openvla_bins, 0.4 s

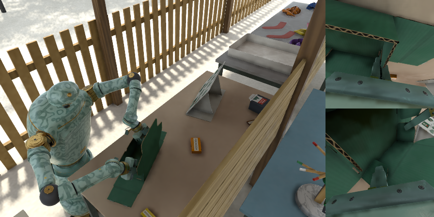R -118 338 1338, 65 19 74, 24 -97 4, 0. L -83 217 1493, 54 75 38, 36 -61 71, 2. Base. Camera 1178, -3 -76 -65

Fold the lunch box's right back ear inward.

128 129 127 128 128 128 0 128 128 128 128 128 128 0 128 128 128
